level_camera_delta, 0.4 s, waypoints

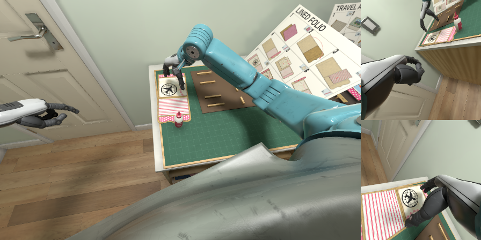R -26 417 438, 2 100 -3, -64 3 76, 93, tips 15 -7 124, 21 101 125, 4 101 125. L -380 374 198, 2 100 4, -43 4 -90, 0, tips 32 -78 94, 29 -110 121, 5 -40 64. Base. Camera 531, 0 86 50, 100 0 0

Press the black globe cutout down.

R500477500500500500501t500500500i500500500m500500500 L500500500t500500500i500500500m500500500 B500500500
